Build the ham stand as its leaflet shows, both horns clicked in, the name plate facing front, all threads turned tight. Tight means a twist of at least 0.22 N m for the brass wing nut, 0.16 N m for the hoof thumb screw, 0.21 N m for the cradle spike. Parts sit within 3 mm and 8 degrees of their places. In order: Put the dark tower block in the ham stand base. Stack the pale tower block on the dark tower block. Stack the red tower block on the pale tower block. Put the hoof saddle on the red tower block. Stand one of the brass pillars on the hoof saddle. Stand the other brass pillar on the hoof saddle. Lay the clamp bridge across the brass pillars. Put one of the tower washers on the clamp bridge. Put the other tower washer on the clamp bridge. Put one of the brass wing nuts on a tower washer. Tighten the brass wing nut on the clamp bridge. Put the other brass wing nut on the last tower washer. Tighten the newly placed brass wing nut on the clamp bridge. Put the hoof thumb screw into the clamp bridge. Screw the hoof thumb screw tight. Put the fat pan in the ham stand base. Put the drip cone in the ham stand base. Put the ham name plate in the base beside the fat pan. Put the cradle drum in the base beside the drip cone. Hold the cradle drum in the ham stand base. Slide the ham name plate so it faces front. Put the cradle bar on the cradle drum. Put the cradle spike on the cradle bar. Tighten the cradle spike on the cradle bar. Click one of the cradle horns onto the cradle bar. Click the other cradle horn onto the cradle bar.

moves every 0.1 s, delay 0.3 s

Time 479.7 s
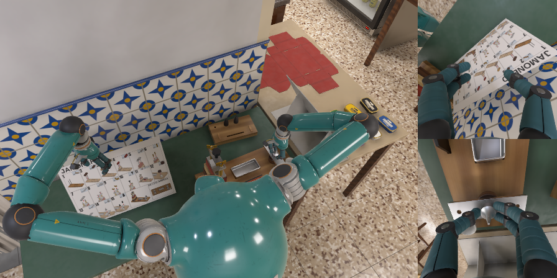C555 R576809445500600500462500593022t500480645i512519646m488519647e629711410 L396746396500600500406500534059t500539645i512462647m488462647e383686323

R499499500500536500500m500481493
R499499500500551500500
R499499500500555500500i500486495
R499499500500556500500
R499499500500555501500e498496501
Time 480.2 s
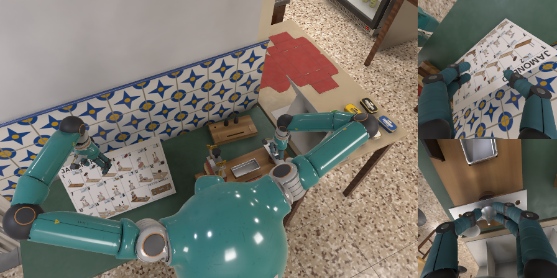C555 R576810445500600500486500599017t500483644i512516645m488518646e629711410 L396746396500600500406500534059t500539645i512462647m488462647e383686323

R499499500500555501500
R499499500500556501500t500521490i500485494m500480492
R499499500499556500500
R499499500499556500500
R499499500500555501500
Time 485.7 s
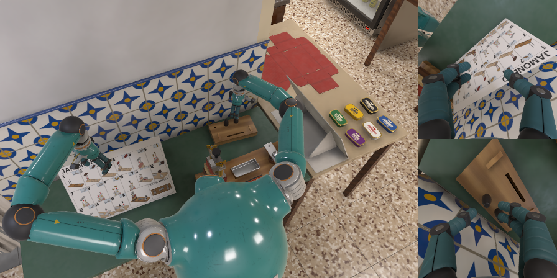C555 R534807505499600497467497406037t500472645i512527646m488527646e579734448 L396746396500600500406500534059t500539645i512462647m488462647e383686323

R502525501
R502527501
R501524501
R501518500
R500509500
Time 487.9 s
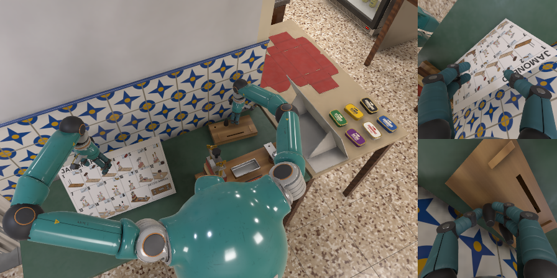C555 R535821506499600497467497406016t500484644i512516645m488518646e576741448 L396746396500600500406500534059t500539645i512462647m488462647e383686323

R502481498
R509476488
R518476476
R526479465t500521490i500485494m500480492
R532482458t500522490
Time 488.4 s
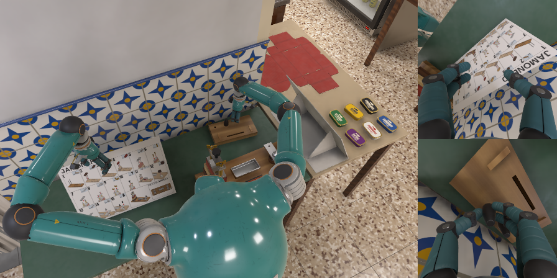C555 R535815505499600498467498406016t500484644i512516646m488518646e578739448 L395746397500600500406500534059t500539645i512462647m488462647e383686323

R534484454
R535484454498500501500
R534484454
R534485455
R532487457
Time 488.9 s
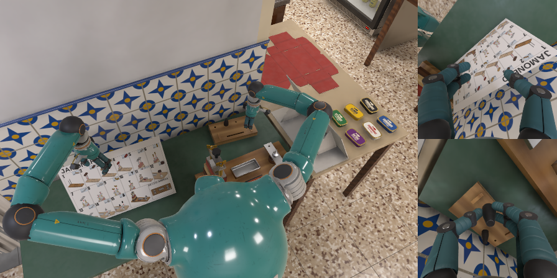C555 R553804483499600498467498406015t500484644i512516646m488518646e608726436 L396746396500600500406500534059t500539645i512462647m488462647e383686323

R529490462
R521496471
R514502481
R507503491
R503501498499500500500
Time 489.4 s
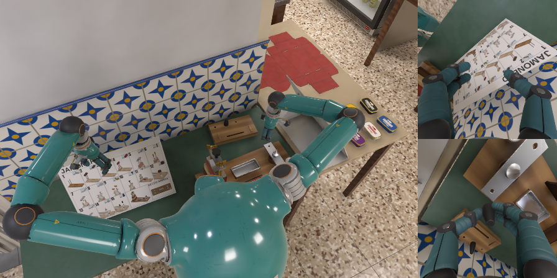C555 R568798463498600498467497406015t500484644i512516646m488518646e623716421 L396746396500600500406500534059t500539645i512462647m488462647e383686323

hold
R499500500
hold
hold
hold
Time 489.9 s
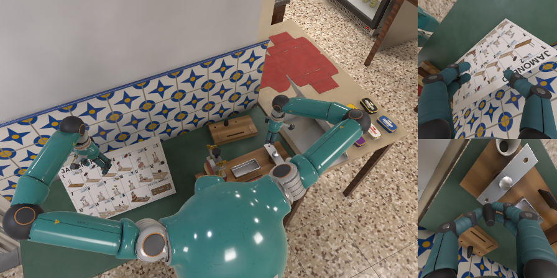C555 R570798460498600496467496406015t500484644i512516646m488518646e626714417 L396746396500600500406500534059t500539645i512462647m488462647e383686323

R502508501499501499500
R503516501
R502519500
R501516500
R500512500e497501504
R500508501
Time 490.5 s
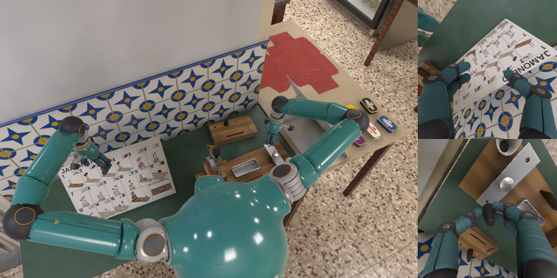C555 R571802460499600495466495406015t500484644i512516646m488518646e625715418 L396746396500600500406500534059t500539645i512462647m488462647e383686323

R500505501
R501505499499500499500
Rt500521490i500484493m500479491
hold
hold
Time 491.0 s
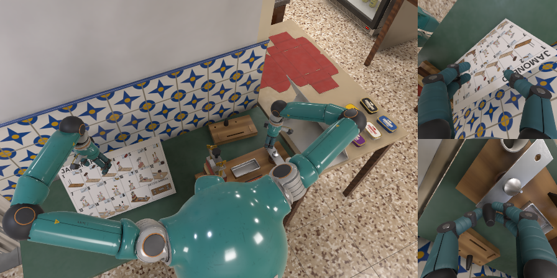C555 R571808460499600495466495406015t500484644i512516646m488518646e624717420 L396746396500600500406500534059t500539645i512462647m488462647e383686323

R500503500
R500506500
R500507500
R500507500
R500509500
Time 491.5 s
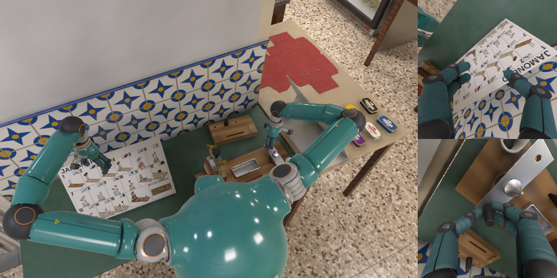C555 R571809460500600495466495406015t500484644i512515645m488518646e624717420 L396746396500600500406500534059t500539645i512462647m488462647e383686323

hold
R501504500t500522489m500481493
R501500500
R500497500
R500496500
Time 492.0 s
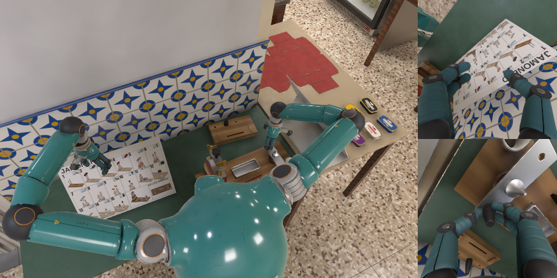C555 R571810460500600495466495406015t500484644i512515645m488518646e623718420 L395747396500600500406500534059t500539645i512462647m488462647e383686323

R500496500t500520491i500486495m500482494
Rt500521490i500485494m500481493
Rt500522489i500484493m500480492
hold
hold
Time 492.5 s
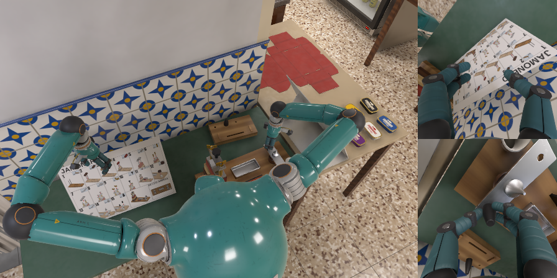C555 R571809460500600495466495406016t500484644i512516645m488518646e624717420 L396746397500600500406500534059t500539645i512462647m488462647e383686323

R500498500
R500500500t500517492i500488495m500485494
Rt500506498i500496499m500495499
Rt500499500i500501500m500501500
Rt500498500i500502500m500502500
Rt500497500i500503500m500503500
Rt500496500i500504500m500504500
Rt500493500i500507500m500505500
R500500499
Rm500502500
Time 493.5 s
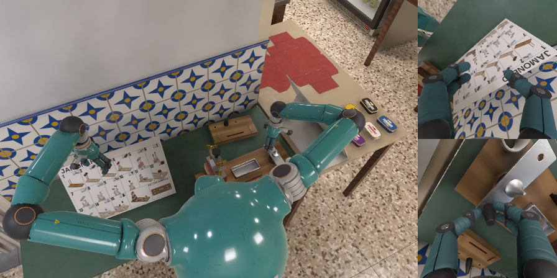C555 R571809460500600495466495406021t500482645i512518646m488521647e624717420 L396746396500600500406500534059t500539645i512462647m488462647e383686323

Rt500498501
R500500500
R500499500
R500498500
R500498500
hold
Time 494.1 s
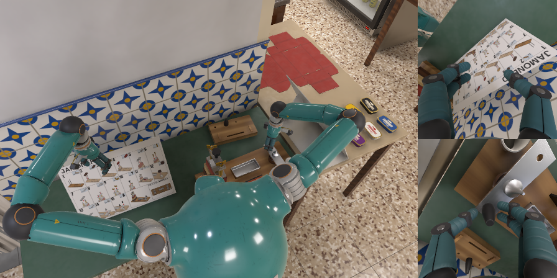C555 R571809460500600495466495406034t500474645i512525646m488525647e624717420 L396746396500600500406500534059t500539645i512462647m488462647e383686323

hold
R500488500
R499476500
R492468502
R482469504t500498500i500502501m500502500
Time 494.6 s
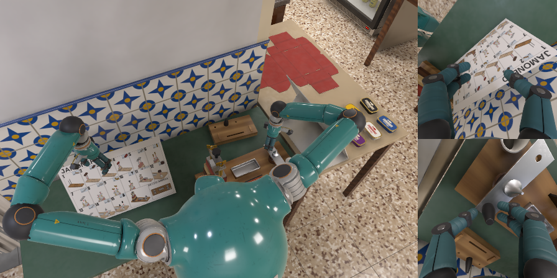C555 R571809460500600495466495406034t500474646i512525646m488525647e624717420 L396746396500600500406500534059t500539645i512462647m488462647e383686323

R464482510
R449497516500500500500
R441504519
R441505520501500500500e458517538
R449505529e456514533
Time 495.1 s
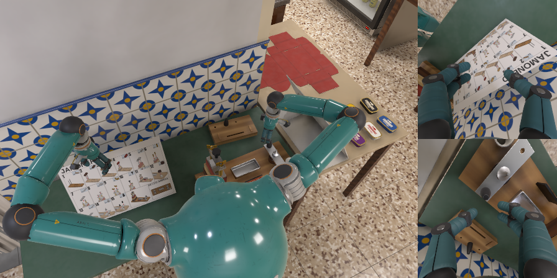C555 R563795462500600495466495406036t500473646i512526647m488526647e621715422 L396746396500600500406500534059t500539645i512462647m488462647e383686323

R457505540501499501500
R465504551501499501500
R472505555
R477508553502500500500
R479511547
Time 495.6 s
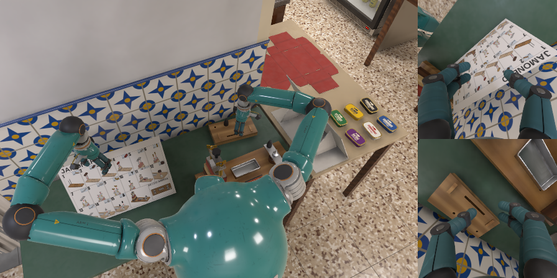C555 R534798476500600496466496406038t500472646i512527647m488527647e598725441 L396746396500600500406500534059t500539645i512462647m488462647e383686323

R487516531
R495518516
R500513506
R501505502
hold
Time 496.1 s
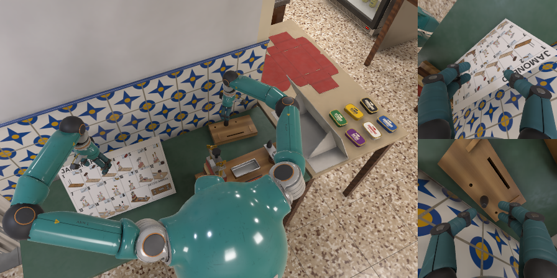C555 R522803500499600496467496406038t500472646i512527647m488527647e574733449 L395747396500600500406500534059t500539645i512462647m488462647e383686323

hold
hold
R500508500
R501517501
R501525501
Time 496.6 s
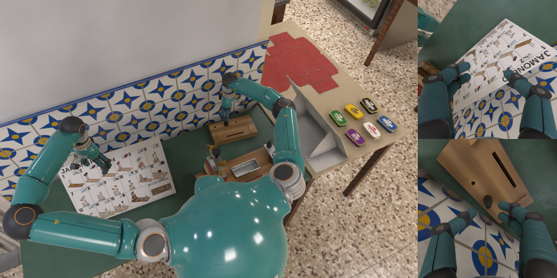C555 R521807502499600497467497406038t500472646i512527647m488527647e572735449 L396746396500600500406500534059t500539645i512462647m488462647e383686323

R500527501
R500524501
R500518500
R500509500501500500500
hold
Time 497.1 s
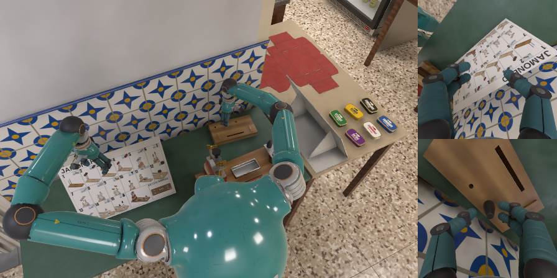C555 R522817502499600497467497406038t500472646i512527647m488527647e570740449 L396746396500600500406500534059t500539645i512462647m488462647e383686323

hold
R500500500t500505500i500495500m500495500
Rt500513500i500487500m500487500
Rt500513500
Rt500503499i500498499m500498499
Rt500505497i500496497m500495497
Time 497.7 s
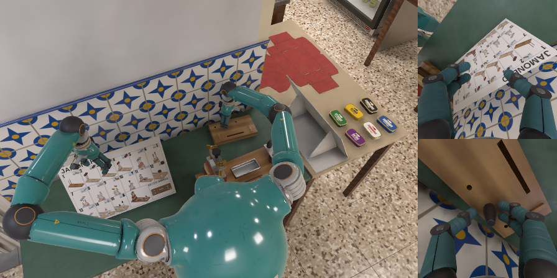C555 R522821502499600498467498406037t500473646i512526647m488527647e569742449 L396746396500600500406500534059t500539645i512462647m488462647e383686323

Rt500513493i500490495m500489495
Rt500520491i500484494m500483494
hold
Rt500518492m500483494
Rt500519492i500486495m500483494
